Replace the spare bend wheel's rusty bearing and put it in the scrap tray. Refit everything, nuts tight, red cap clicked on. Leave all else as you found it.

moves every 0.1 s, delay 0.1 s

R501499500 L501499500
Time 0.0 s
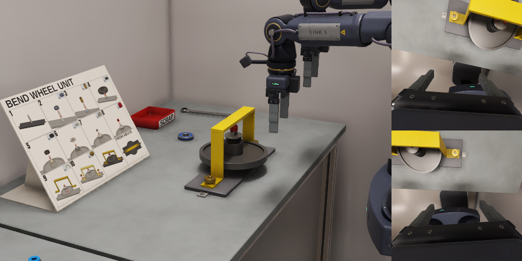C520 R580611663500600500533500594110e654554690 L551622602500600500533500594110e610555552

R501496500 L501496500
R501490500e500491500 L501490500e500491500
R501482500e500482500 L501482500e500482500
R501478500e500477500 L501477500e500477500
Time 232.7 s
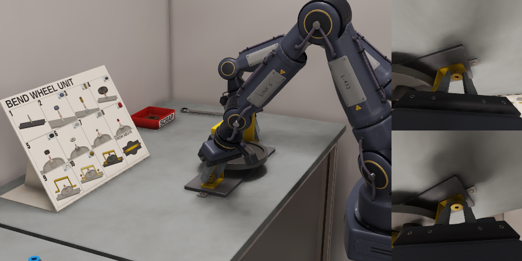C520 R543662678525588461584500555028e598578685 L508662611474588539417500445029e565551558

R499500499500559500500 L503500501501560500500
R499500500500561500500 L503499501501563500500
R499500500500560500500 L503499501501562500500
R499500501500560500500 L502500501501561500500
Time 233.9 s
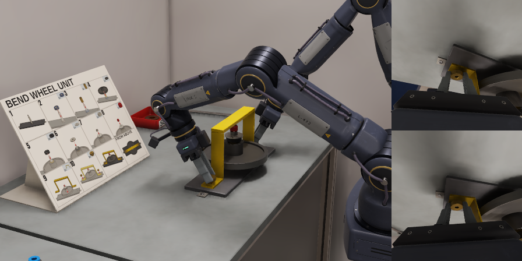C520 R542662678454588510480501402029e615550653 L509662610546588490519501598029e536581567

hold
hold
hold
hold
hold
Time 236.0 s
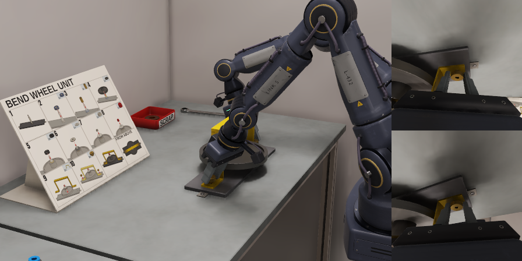C520 R543662678535588469566500575029e594580682 L508663611465588531434500424029e571550566

R501500499500528500500 L502500502499529500500
R500500499500542500500 L502499502500542500500
R500500498500552500500 L502499502500552500500
R500500499500557500500 L502499502500557500500
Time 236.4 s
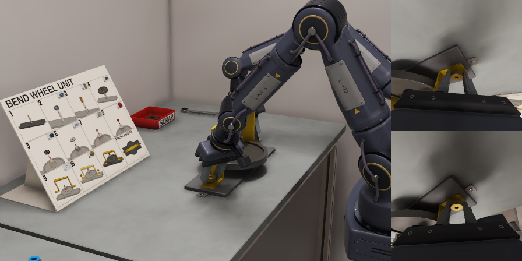C520 R543662678518588457592501540029e598577684 L508663611481589542409500460029e563552556

R499500499500559500500 L502499502501559500500
R499500499500560500500 L502499502501561500500
R499500500500560499500 L503499502501561500500
R499500500500559499500 L503499501502560500500
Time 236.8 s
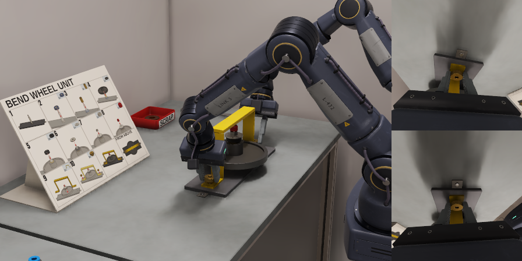C520 R543662678478588458590501455029e613564684 L508663611521589541410501544029e549562549

R499500500500559500500 L503499501502560500500
R499500500500559500500 L502499500501560500500
R500500501500555500500 L502500500501556500500
R500501500500548500500 L502500500501549499500
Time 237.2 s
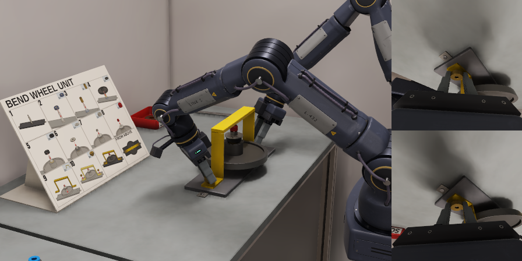C520 R542662678454588489524500403029e620554672 L509663611545589511476500597029e538575558

R500500500500539500510 L501500500500540500510
R500500500500522500509 L501500500500523500509
R500500500500502500500 L501500500500503500500
R499500499500479499500 L502500501500479500500
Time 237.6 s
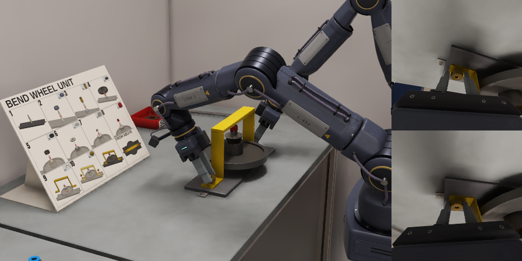C520 R542662678454588510478500402030e615550652 L509662610546588490522500598035e535581567

R499499500500463500500 L501499501500462501500
R501498500500452500500 L500499501500452501500e506483470
R501498499500445501500 L501499501500446500500
R500498499500439501500 L500499500500441500500
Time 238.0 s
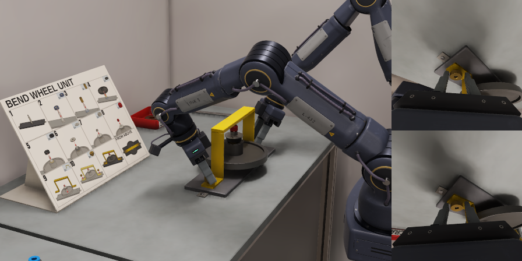C520 R542663678456589485533500406038e620553669 L509663611544589516466500594038e537576560

R501499499500439500500 L500499500500440500500
R502499499499439500500 L500499500500440500500
R502499499499438500500 L499499500500438500500
R502500499500439500500 L499499500500439501500
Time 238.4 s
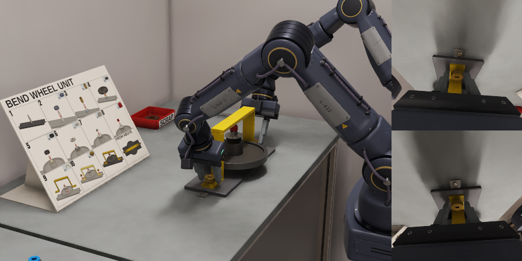C520 R542662678479588458590500455038e614563683 L509663611521589541410500545038e547564549

R502500499500439500500 L499499499500439501500
R503500499500444500500 L499499499500444500500
R502499499500449500500 L500499500500450500500
R502499500500455500482 L500499499500455501482
